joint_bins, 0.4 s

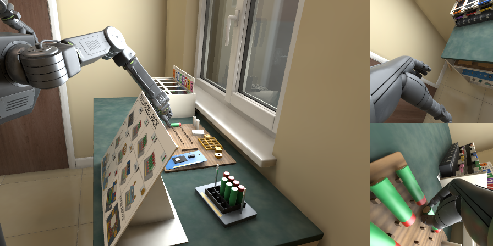R joints 102 -3 146 85 -44 -42 -165, 608 -375 21, 26 -39 -88, 83 56 0, 7, tips 12 25 105, 13 52 105, 5 37 60, -8 34 53, -18 33 48. L joints -11 129 31 126 98 -57 60, 446 229 348, 0 0 -100, -100 0 0, 81, tips 13 10 103, 18 -89 104, 3 -90 105, -11 -90 102, -24 -88 86. Torso joints 703. Base. Camera -478 -746 500, 90 24 -38, 28 -96 6

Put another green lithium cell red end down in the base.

132 128 127 130 124 128 131 0 128 128 128 128 128 128 128 128 128 128 128 128 128 128 128 128 128 128 128 128 128 128 255 128 128 128 128 128 128 128 128 128 128 128 128 128 128 128 128 128 128 128
